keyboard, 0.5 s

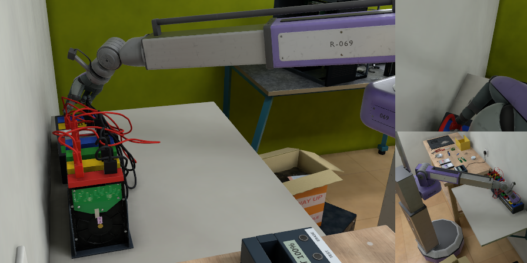R -353 495 1166, -49 82 -30, -31 15 94, 0, tips 16 41 123, 16 59 122, 7 33 71, -8 29 63, -17 31 56. Base. Camera 604, 1 43 90, 100 -2 0

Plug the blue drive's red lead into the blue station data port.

> d2 i1 l4
